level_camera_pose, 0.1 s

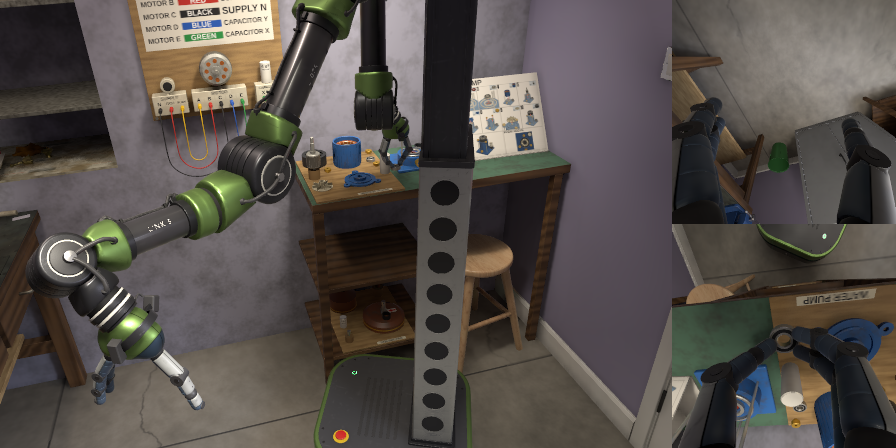R 165 715 1693, 0 100 0, -97 0 -24, 16, tips 0 -16 144, 12 17 146, -12 17 147. L -305 598 578, 0 100 0, 98 0 -19, 126, tips 0 75 145, 12 -74 147, -12 -74 147. Base. Camera 806, -2 49 87, 100 5 0
R541679673500600500403500476016t500500500i500500500m500500500 L424649395500600500598500481126t500500500i500500500m500500500 B500500500

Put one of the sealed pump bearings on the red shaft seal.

R545666682500600500403500478002t500509496i500492497m500491497
